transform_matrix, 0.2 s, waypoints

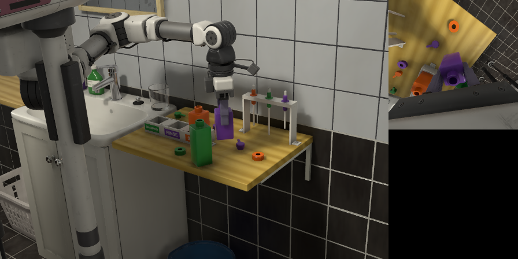R 530 -330 840, 0 -1 -100, -86 -50 0, 44. Base. Camera -685 -855 1363, 82 42 -39, 43 -90 -5
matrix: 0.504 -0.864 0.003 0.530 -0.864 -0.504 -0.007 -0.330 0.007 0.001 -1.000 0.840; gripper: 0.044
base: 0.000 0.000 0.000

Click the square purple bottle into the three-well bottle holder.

matrix: 0.659 -0.752 0.003 0.564 -0.752 -0.659 0.002 -0.288 0.000 -0.004 -1.000 0.879; gripper: 0.034
